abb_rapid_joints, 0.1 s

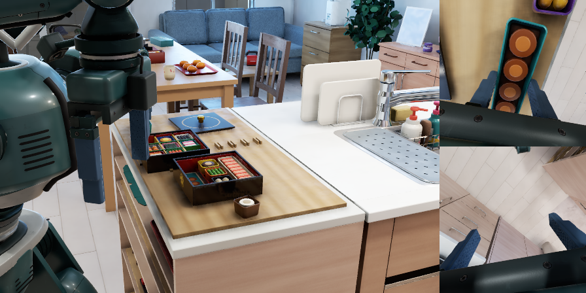R joints -21 135 46 98 -47 97 -143, 391 -273 360, 0 0 -100, 0 100 0, 110. L joints 95 135 -94 73 -94 89 -120, -33 737 70, 0 0 -100, -85 -53 0, 49. Torso joints 382. Base. Camera 633 -742 590, -23 90 -37, 97 25 0
T_ROB_R: MoveAbsJ [-21.2,134.9,45.5,97.6,-46.6,97.4,-143.3], vmax, fine, tool0;
T_ROB_R: g_MoveTo 110.0;
T_ROB_L: MoveAbsJ [95.3,135.2,-93.8,72.8,-93.7,88.9,-119.9], vmax, fine, tool0;
T_ROB_L: g_MoveTo 49.0;
Set_torso [381.6];
Set_base [0.0,0.0,0.0];

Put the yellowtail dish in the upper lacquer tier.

T_ROB_R: MoveAbsJ [-21.1,135.1,45.7,97.1,-46.4,97.8,-143.4], vmax, fine, tool0;
T_ROB_L: MoveAbsJ [91.1,136.0,-86.2,76.9,-91.9,94.4,-117.0], vmax, fine, tool0;
T_ROB_L: g_MoveTo 34.5;
Set_torso [378.8];
